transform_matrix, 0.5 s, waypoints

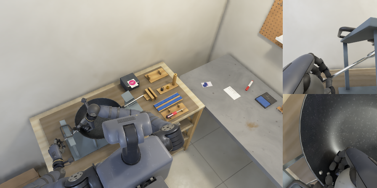R 532 114 168, 3 84 -53, 20 -53 -82, 5, tips 18 32 106, 18 62 108, 7 43 75, -10 40 66, -21 39 60. L 545 241 93, 67 -50 -55, -73 -29 -62, 0, tips 17 -41 105, 19 -56 107, 7 -45 63, -10 -43 56, -22 -41 51. Base. Camera -297 181 1478, 52 -33 -78, -51 -86 2
right matrix: 0.979 0.202 0.029 0.532 0.084 -0.529 0.844 0.114 0.186 -0.824 -0.535 0.168; gripper: 0.005; thumb: 0.018 0.032 0.106; index: 0.018 0.062 0.108; middle: 0.007 0.043 0.075; ring: -0.010 0.040 0.066; little: -0.021 0.039 0.060
left matrix: -0.149 -0.731 0.665 0.545 -0.815 -0.291 -0.502 0.241 0.561 -0.617 -0.552 0.093; gripper: 0.000; thumb: 0.017 -0.041 0.105; index: 0.019 -0.056 0.107; middle: 0.007 -0.045 0.063; ring: -0.010 -0.043 0.056; little: -0.022 -0.041 0.051
base: 0.000 0.000 0.000

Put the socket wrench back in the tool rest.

right matrix: 0.848 0.527 0.058 0.532 0.234 -0.470 0.851 0.115 0.476 -0.708 -0.522 0.168; thumb: 0.017 0.032 0.106; middle: 0.006 0.043 0.074
left matrix: -0.098 -0.934 0.345 0.540 -0.801 -0.131 -0.584 0.240 0.590 -0.333 -0.735 0.091; gripper: 0.001; thumb: 0.021 -0.062 0.092; index: 0.028 -0.026 0.073; ring: -0.011 -0.042 0.056; little: -0.021 -0.041 0.052
base: 0.000 0.000 -0.001
